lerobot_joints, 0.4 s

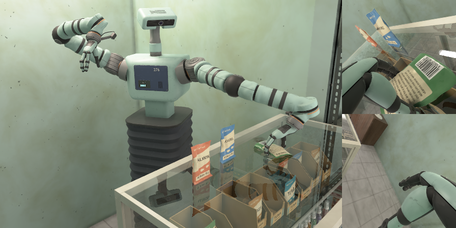R joints 120 72 -75 121 -117 106 -137, 371 -136 322, 0 0 -100, 100 0 0, 81, tips 13 -10 103, 18 89 104, 3 90 105. L joints 71 55 130 43 -19 -141 -71, 333 632 12, -9 -14 -99, -70 71 -4, 69, tips 13 3 105, 18 -76 105, 4 -80 105. Torso joints 453. Camera 1504 662 530, -89 -34 -31, -35 94 -3
{"right_j1.pos": 120.3, "right_j2.pos": 72.4, "right_j3.pos": -74.5, "right_j4.pos": 121.3, "right_j5.pos": -117.1, "right_j6.pos": 106.0, "right_j7.pos": -137.1, "right_grip.pos": 100, "right_thumb_x.pos": 12.6, "right_thumb_y.pos": -10.3, "right_thumb_z.pos": 103.3, "right_index_x.pos": 17.8, "right_index_y.pos": 89.0, "right_index_z.pos": 104.3, "right_middle_x.pos": 3.4, "right_middle_y.pos": 89.6, "right_middle_z.pos": 105.3, "left_j1.pos": 71.0, "left_j2.pos": 55.3, "left_j3.pos": 129.6, "left_j4.pos": 43.3, "left_j5.pos": -18.7, "left_j6.pos": -140.5, "left_j7.pos": -71.1, "left_grip.pos": 86, "left_thumb_x.pos": 12.7, "left_thumb_y.pos": 3.5, "left_thumb_z.pos": 104.7, "left_index_x.pos": 17.7, "left_index_y.pos": -76.2, "left_index_z.pos": 105.4, "left_middle_x.pos": 3.7, "left_middle_y.pos": -80.0, "left_middle_z.pos": 105.0, "t1.pos": 453.3}

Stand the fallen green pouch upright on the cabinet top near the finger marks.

{"right_j1.pos": 120.3, "right_j2.pos": 72.5, "right_j3.pos": -74.5, "right_j4.pos": 121.4, "right_j5.pos": -117.1, "right_j6.pos": 106.0, "right_j7.pos": -137.1, "right_grip.pos": 100, "right_thumb_x.pos": 12.6, "right_thumb_y.pos": -10.3, "right_thumb_z.pos": 103.3, "right_index_x.pos": 17.8, "right_index_y.pos": 89.0, "right_index_z.pos": 104.3, "right_middle_x.pos": 3.4, "right_middle_y.pos": 89.6, "right_middle_z.pos": 105.3, "left_j1.pos": 78.4, "left_j2.pos": 46.8, "left_j3.pos": 121.6, "left_j4.pos": 67.6, "left_j5.pos": -13.0, "left_j6.pos": -139.9, "left_j7.pos": -88.2, "left_grip.pos": 63, "left_thumb_x.pos": 13.1, "left_thumb_y.pos": -2.2, "left_thumb_z.pos": 105.7, "left_index_x.pos": 17.8, "left_index_y.pos": -72.9, "left_index_z.pos": 105.7, "left_middle_x.pos": 3.6, "left_middle_y.pos": -79.8, "left_middle_z.pos": 105.0, "t1.pos": 453.3}
